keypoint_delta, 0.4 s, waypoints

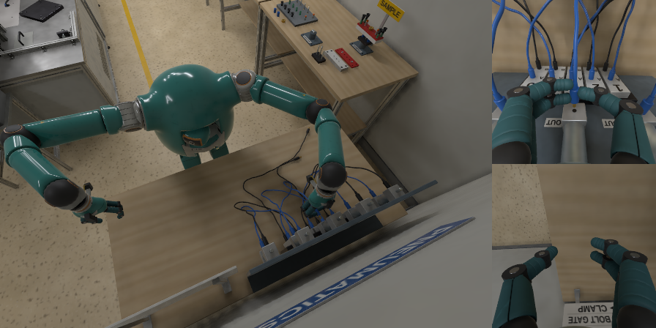R -477 798 205, 0 100 -1, 92 0 40, 50, tips 0 -34 146, 12 33 147, -12 33 147. L 267 785 226, 7 99 -15, 93 0 38, 6, tips 0 13 129, 12 -9 130, -12 -11 131. Base. Camera 974, 2 88 47, 100 -2 0

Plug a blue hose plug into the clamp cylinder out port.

R500500500496501498504501502t500500500i500500500m500500500 L504497493495500497505500502t500486491i500510494m500513493 B500500500
